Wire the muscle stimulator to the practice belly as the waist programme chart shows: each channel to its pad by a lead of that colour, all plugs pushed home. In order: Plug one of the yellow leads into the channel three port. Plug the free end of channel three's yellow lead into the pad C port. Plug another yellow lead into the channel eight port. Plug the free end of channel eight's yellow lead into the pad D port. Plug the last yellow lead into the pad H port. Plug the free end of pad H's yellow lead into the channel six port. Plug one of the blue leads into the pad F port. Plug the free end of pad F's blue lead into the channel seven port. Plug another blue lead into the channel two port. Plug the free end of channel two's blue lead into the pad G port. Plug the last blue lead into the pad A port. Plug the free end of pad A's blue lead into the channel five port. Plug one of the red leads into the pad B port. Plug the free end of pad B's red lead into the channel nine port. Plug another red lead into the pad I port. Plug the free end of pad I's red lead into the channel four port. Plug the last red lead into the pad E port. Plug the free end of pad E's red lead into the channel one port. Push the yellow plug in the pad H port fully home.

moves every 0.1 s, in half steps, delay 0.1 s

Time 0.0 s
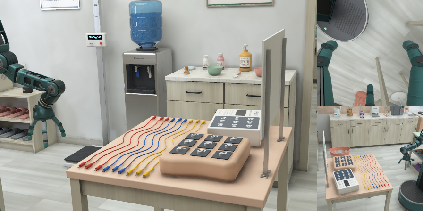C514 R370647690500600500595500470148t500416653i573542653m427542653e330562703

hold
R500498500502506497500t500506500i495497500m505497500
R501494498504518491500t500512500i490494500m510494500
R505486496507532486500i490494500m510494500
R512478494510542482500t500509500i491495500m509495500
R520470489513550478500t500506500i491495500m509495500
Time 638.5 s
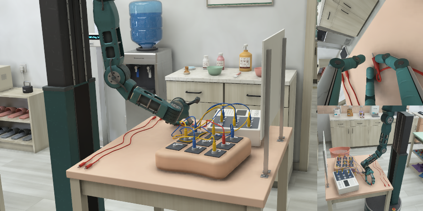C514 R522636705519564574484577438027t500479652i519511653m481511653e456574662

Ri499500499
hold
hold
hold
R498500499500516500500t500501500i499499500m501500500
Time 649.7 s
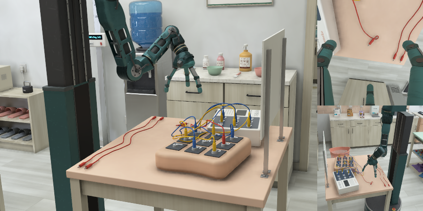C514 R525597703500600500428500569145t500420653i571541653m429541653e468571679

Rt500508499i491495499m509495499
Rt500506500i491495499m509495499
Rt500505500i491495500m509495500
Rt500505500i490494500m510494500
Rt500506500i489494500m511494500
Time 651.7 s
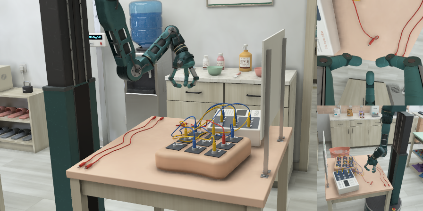C514 R525597703500600500428500569029t500474637i518511637m482510637e468571679

Rt500503499i499499499m501499499
Rt500503499i496498498m504498498
Rt500500499i499500500m501500500
Rt500502500i497499499m502499499
Rt500501501i502501501m498501501
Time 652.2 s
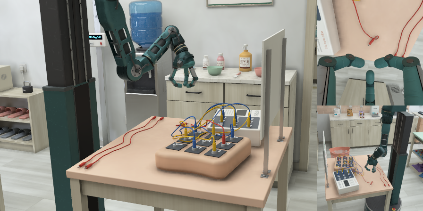C514 R525597703500600500428500569023t500480636i517510636m483510636e468571679

hold
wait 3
R500528500500506500500
R497556501500514500500
R496572499500518500500
R497572501500518500500
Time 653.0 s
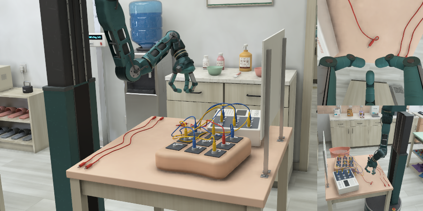C514 R525607703500600500434500575024t500480637i518510636m483510636e465572677

R497574501502518501500
R496574502503518499500
R497570501501518498500
R497562501500516500500
R497538501500510500500
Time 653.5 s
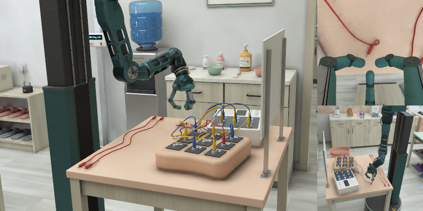C514 R524626704500600500447500585024t500480637i518510636m483510636e464572676

R498514499
hold
hold
hold
hold
R499516502500494500500
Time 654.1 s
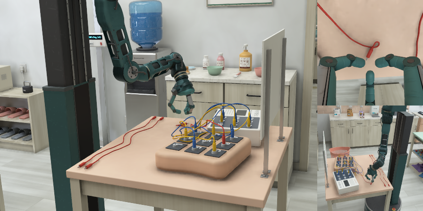C514 R524628704500600500448500585024t500480637i518510636m483510636e464572676

R499530502500488500500
R497538501500486500500
R497536501500488500500
R497534501500492500500
R499530502
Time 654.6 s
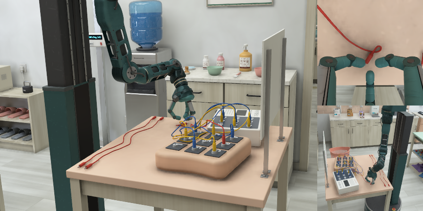C514 R523637704500600500440500580024t500480637i518510636m483510636e463573675

R500526500
R500520500
R500516500
R500514500t500503500i498499500m502499500
Rt500505500i496498500m504498500
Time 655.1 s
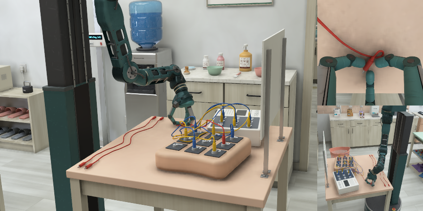C514 R523642704500600500440500580023t500480636i518510636m483510636e463572676

hold
Rt500504500i496498500m504498500
Rt500498500i496498500m500500501
Rt500500499i499499499m501499499
Rt500502499i497499498m504498498
